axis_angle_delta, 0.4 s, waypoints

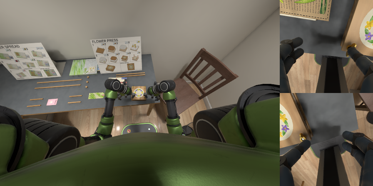R 360 -122 68, 0 0 -100, -26 -96 0, 60, tips 0 -39 145, 12 38 146, -12 37 147. L 383 80 60, 1 7 -100, 1 -100 -7, 85, tips 0 50 146, 12 -52 147, -12 -52 147. Base. Camera 86 -4 782, 41 -4 -91, -9 -100 0

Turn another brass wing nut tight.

right position: -1.1 1.5 -1.6; gripper: 6.0; thumb: 0.0 -0.1 0.0; index: 0.0 0.0 0.0; middle: 0.0 0.0 0.0
left position: -0.2 0.2 -1.9; rotation: 0.98 0.19 0.08 4.8; gripper: 9.5; thumb: 0.0 1.1 0.1; index: 0.0 0.0 0.0; middle: 0.0 -0.1 0.0
base: 0.0 0.0 0.0
